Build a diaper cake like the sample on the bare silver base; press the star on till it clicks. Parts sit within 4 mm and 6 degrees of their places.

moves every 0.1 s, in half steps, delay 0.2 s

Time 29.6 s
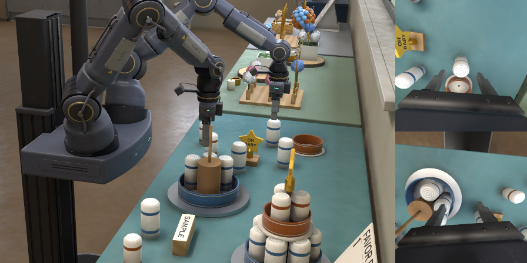C522 R517666651500600500503500600076e470559606 L577670723500600500521500598076e510573737

R587510545502484498500
R569508541500490498500
R548506537500494498500
R529502525
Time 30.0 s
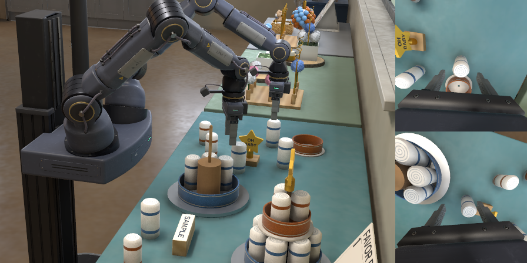C522 R536669661500600500489500599076e485569613 L577670723500600500521500598076e510573737

R516500514
hold
hold
hold
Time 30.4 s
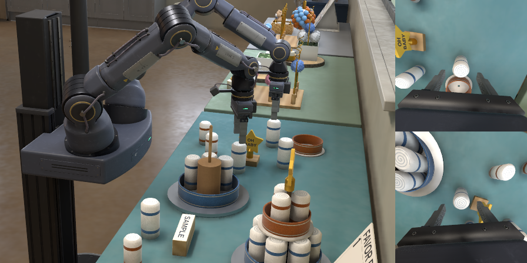C522 R542670666500600500487500599076e490574619 L577670723500600500521500598076e510573737

hold
hold
R498498496
hold
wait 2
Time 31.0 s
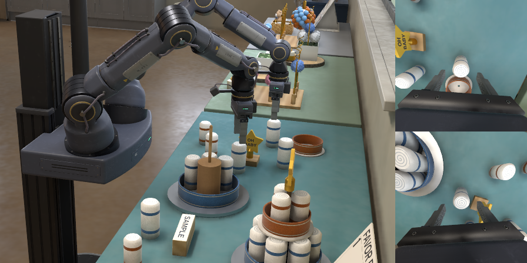C522 R542670665500600500487500599076e490574619 L577670723500600500521500598076e510573737

R498514500
R500530500
R498546498500500502500
R498550498500500500464
R498540498
